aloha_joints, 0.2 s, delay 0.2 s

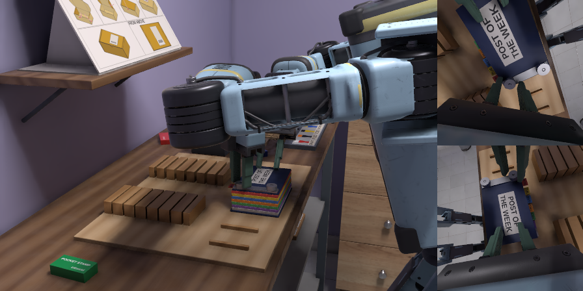R joints 88 50 -90 130 77 -52 -12, 337 -69 929, -1 58 -82, 100 1 0, 32. L joints 100 26 -93 118 81 -87 -37, 367 62 935, 0 0 -100, -77 64 0, 32. Torso joints 468. Base. Camera 73 1080 1357, 31 -90 -31, -95 -32 0
[1.748, 0.449, -1.625, 2.051, 1.406, -1.525, -0.652, 0.29, 1.536, 0.870, -1.564, 2.277, 1.346, -0.912, -0.215, 0.29, 0.468, 0.000, 0.000, 0.000]

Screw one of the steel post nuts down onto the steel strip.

[1.704, 0.453, -1.577, 2.053, 1.380, -1.567, 0.222, 0.29, 1.534, 0.867, -1.567, 2.275, 1.336, -0.914, -0.210, 0.29, 0.468, 0.000, 0.000, 0.000]
